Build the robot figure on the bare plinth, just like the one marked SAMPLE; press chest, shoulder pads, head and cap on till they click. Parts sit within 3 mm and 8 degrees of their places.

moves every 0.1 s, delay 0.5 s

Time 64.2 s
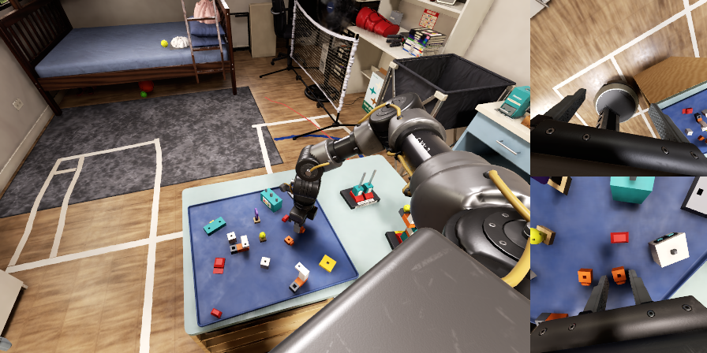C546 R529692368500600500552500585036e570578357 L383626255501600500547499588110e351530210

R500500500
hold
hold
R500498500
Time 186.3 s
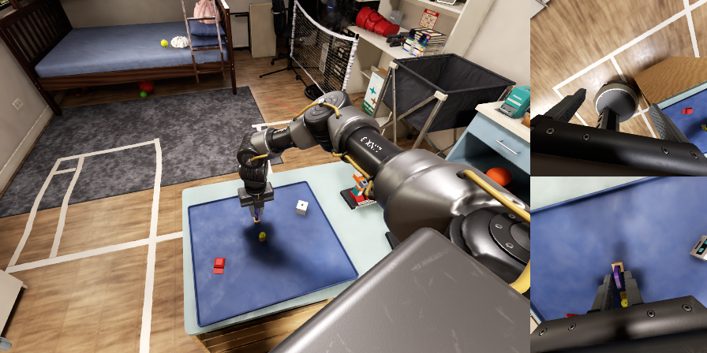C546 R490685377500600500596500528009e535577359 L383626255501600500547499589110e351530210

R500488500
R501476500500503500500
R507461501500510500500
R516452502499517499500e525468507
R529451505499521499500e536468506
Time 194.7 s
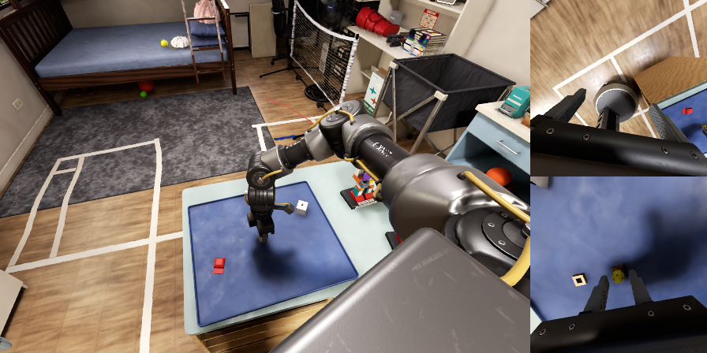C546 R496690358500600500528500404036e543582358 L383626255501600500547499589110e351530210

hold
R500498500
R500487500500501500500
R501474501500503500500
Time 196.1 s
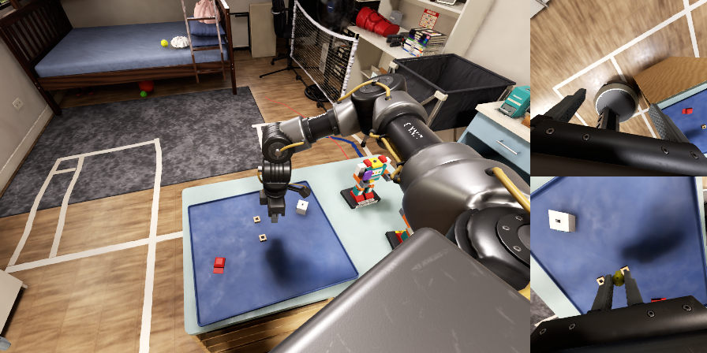C546 R511665364500600500500500400020e567565360 L383625255501600500547499588110e351529210

R560476523500519499500
R560476523500519500500
R560476522500520500500
R560475523500520499500
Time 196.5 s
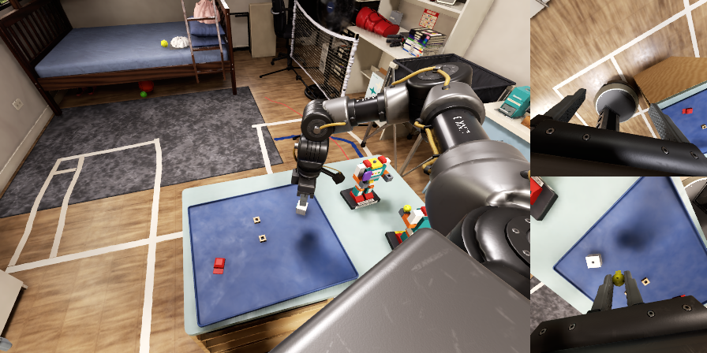C546 R538654374500600500470500405020e589559353 L383626255501600500547499589110e351530210

R559476522500519499500
R559476523500519499500e514489488 Le500501500
R560476523500519499500e509488492
R560478524500519499500e503490497
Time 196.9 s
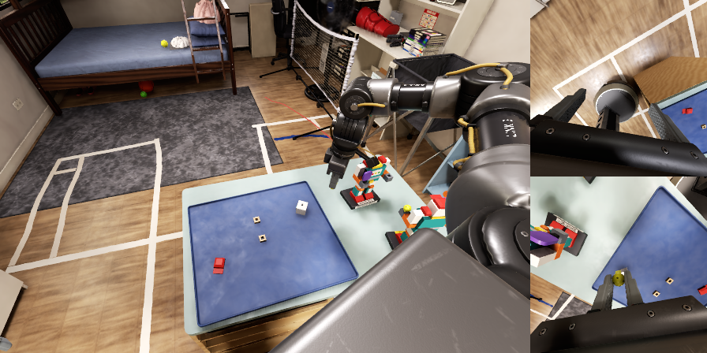C546 R562644383499600500446500416020e604556344 L383626255501600500547499588110e351530210

R559491522500519499500e496496503
R555507521501519499500
R539529515501518498500
R520543509500516498500
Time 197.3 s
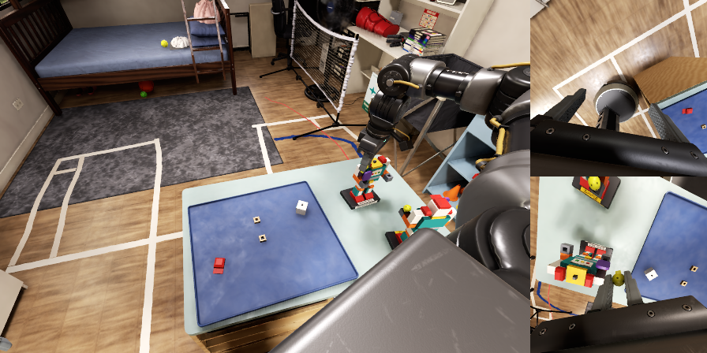C546 R586634392499600500425499434020e611552339 L383626255501600500547499589110e351530210

R507543504500512499500
R501533502501509500500
R500518500501505500500
hold
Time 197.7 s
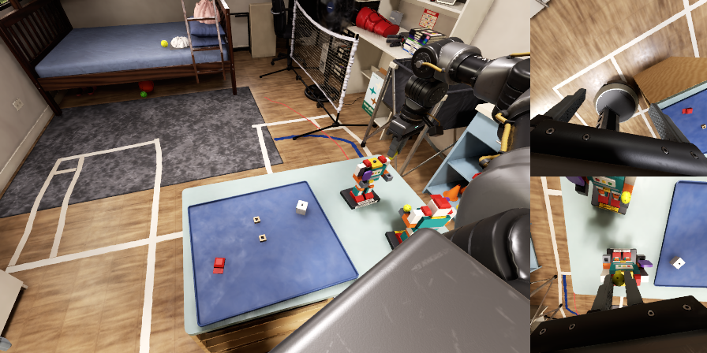C546 R607636400499600500410499456020e608553341 L383626255501600500547499588110e351530210

hold
hold
R499500500
hold
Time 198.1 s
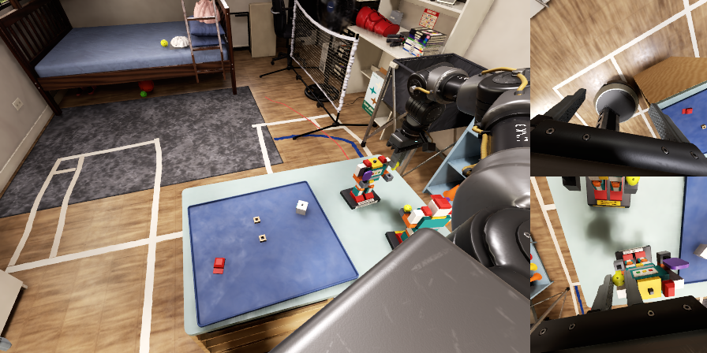C546 R609650401500600500405500468020e605559343 L383626255501600500547499589110e351530209

hold
R499500500
hold
hold
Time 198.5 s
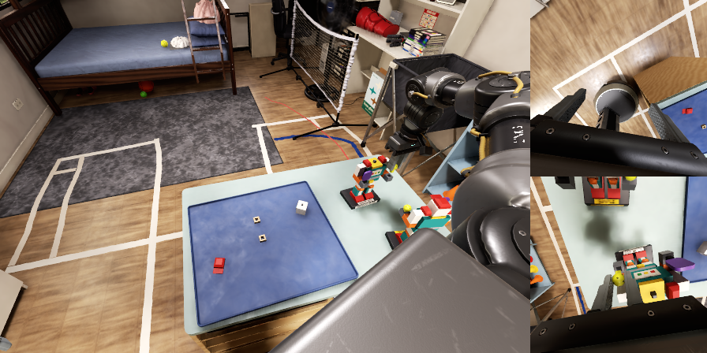C546 R609650401500600500405500468020e605559343 L383626255501600500547499589110e351530210

hold
R500504500
R500509500
R500511500
R500509500
R500507500
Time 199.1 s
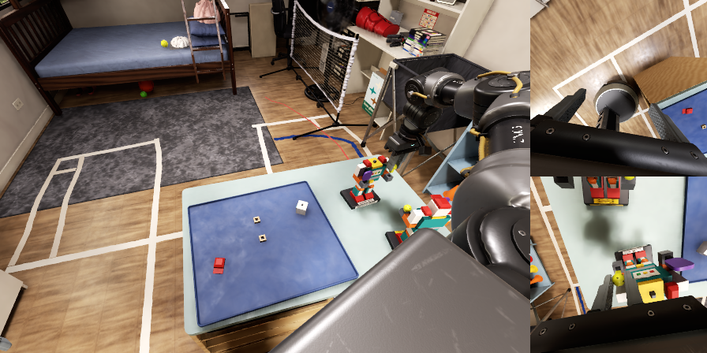C546 R609650401500600500405500468020e605559344 L383626255501600500547499588110e351530210

R500506500
hold
hold
hold
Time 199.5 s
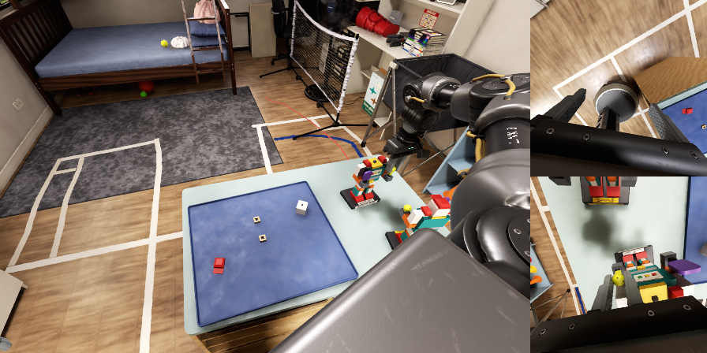C546 R609654401500600500405500468020e604561344 L383626255501600500547499588110e351530210

R500503500
R500506500
R500507500
R500505500
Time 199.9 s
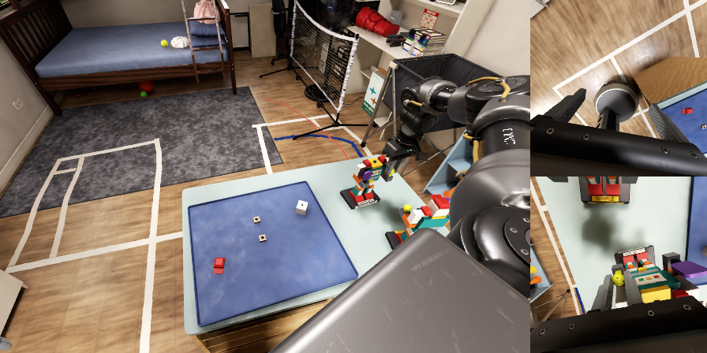C546 R609656401500600500405500468020e604561345 L383626255501600500547499589110e351530210

hold
R500501500
hold
hold
R500500500500500500510
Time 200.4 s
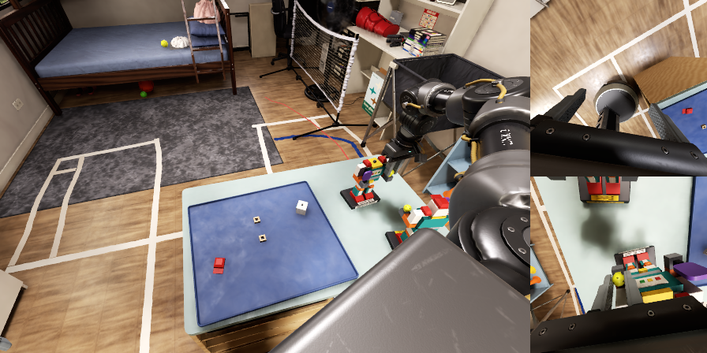C546 R609658401500600500405500468020e603563345 L383626255501600500547499589110e351530210

R500500500500500500508
hold
hold
R500498500
R500488499
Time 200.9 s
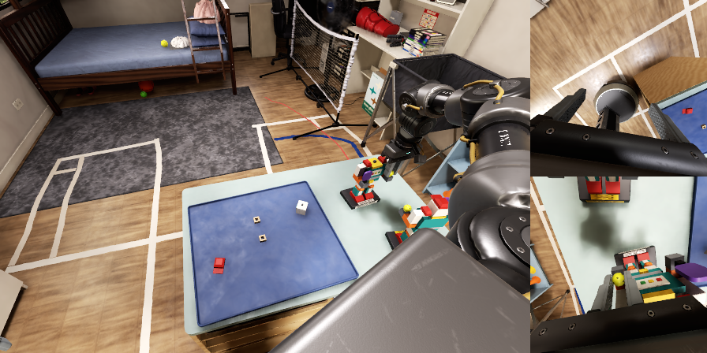C546 R609658401500600500405500468020e603563345 L383626255501600500547499589110e351530210

R500476499500499500500
R499460500500495500500
R495449500500490500500
R482449497500487500500
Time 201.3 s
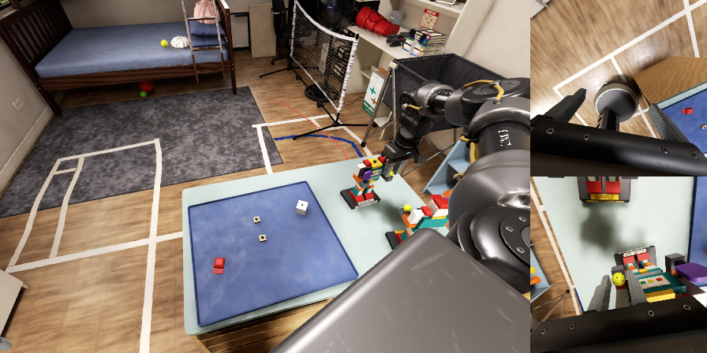C546 R609658401500600500405500468028e603563345 L383626255501600500547499589110e351530210

R467458494500486500526
R452482493500486500500e499488499
R443503492499485500500
R440518491499485500500
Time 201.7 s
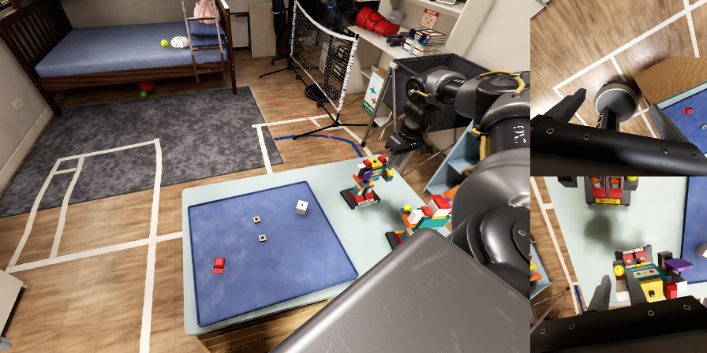C546 R608644401500600500407500462028e606556343 L383626255501600500547499589110e351530210

R439523491499486500500
R440524491500486500500
R439524490500486501500
R440523490500486501500
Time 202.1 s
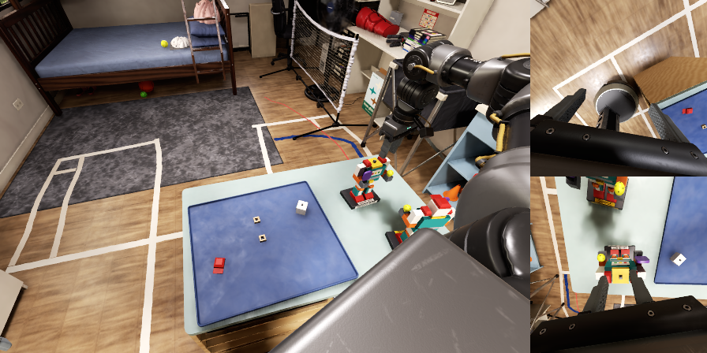C546 R591635399500600501417500445052e607552342 L383626255501600500547499589110e351530210

R440523491500486501500e467504519
R441526491500485501500
R445530492500486501500
R454539492500486500500
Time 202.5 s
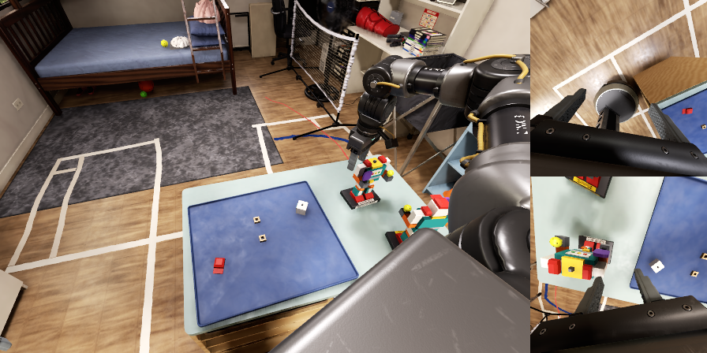C546 R567644395501600500429501429054e599554348 L383626255501600500547499589110e351530210

R464548494500486500500
R478552496500487500500
R490549499500489501500
R498540500500491501500
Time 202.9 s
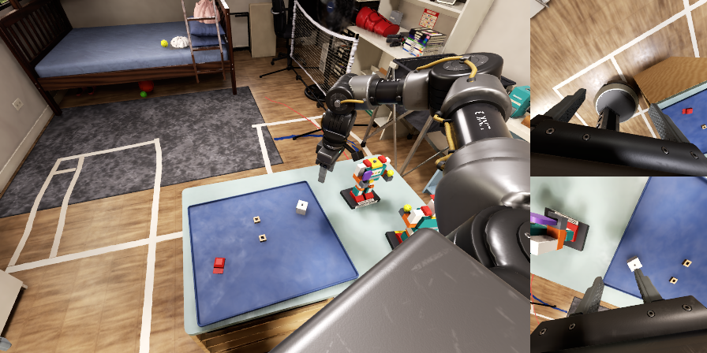C546 R544654391500600500445500417054e584557355 L383626255501600500547499589110e351530210

R501529500500493501500
R501515500e494506500
hold
R500499501501500500500
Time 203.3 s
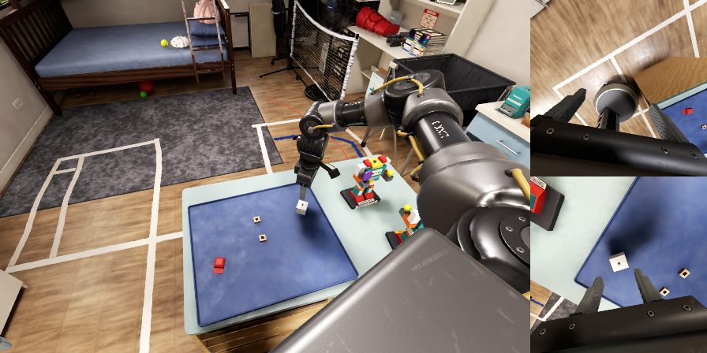C546 R533674389501600500461500408054e571568359 L383626255501600500547499588110e351530210

hold
R500500500
R500504500
R500512500
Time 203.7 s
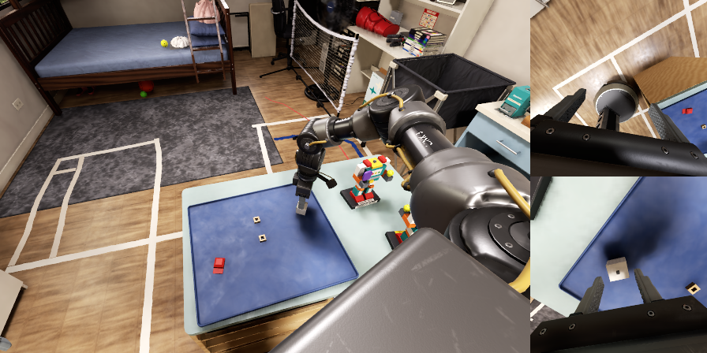C546 R533682390500600500467500406054e568573359 L383626255501600500547499589110e351530210

R501519500
R500520500
R500517500
R500512499
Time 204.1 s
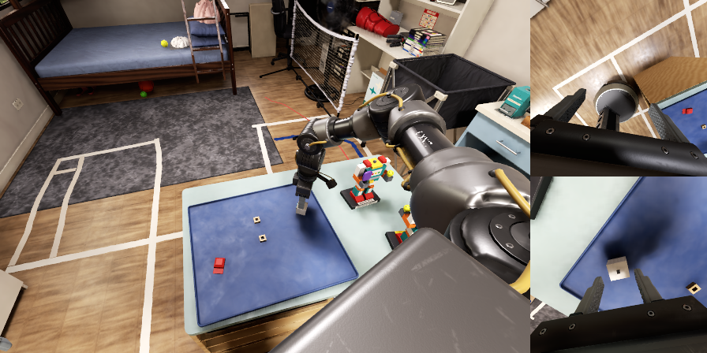C546 R533683390500600500467500406054e568573359 L383626255501600500547499589110e351530210

R500507500500500500460
R501502500500500500460
R501500500500500500460
R500500500500500500460
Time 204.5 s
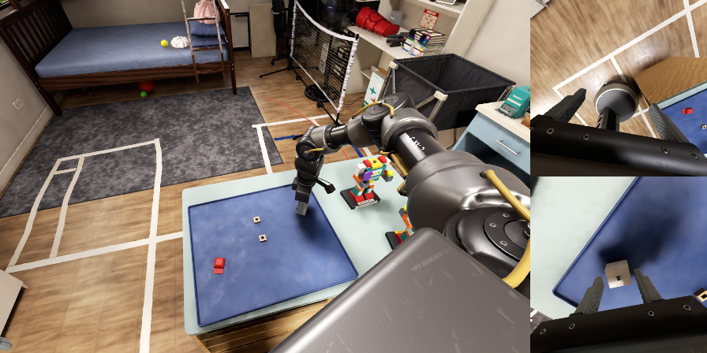C546 R533690390500600500467500406054e565578358 L383626255501600500547499588110e351530210

R500500500500500500460
hold
R500494500
R500483500500499500500
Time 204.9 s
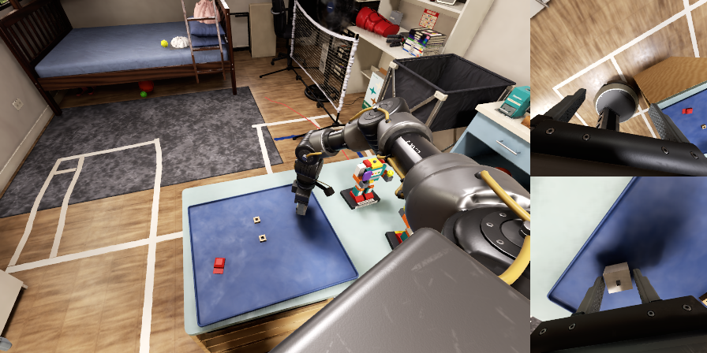C546 R533692390500600500467500406040e565580358 L383626255501600500547499589110e351530210

R500470500500492500500
R500458499500480500500
R500450500500471500500e512461504
R500447500500467500500
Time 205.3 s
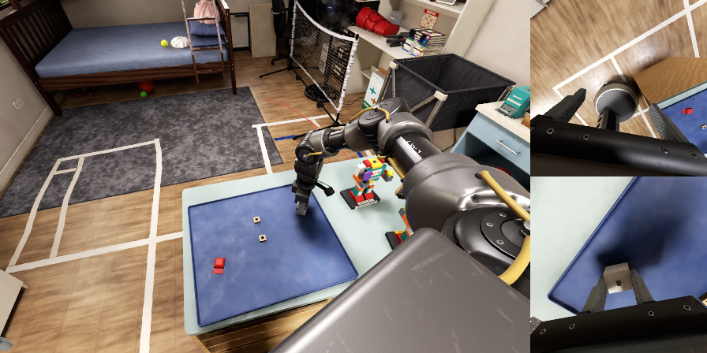C546 R533691389500600500467500406039e565579358 L383626255501600500547499589110e351530210

R503447501500466500500
R508447502499466500500
R516451504499466499500e520475494
R527456507500466499500e526478491
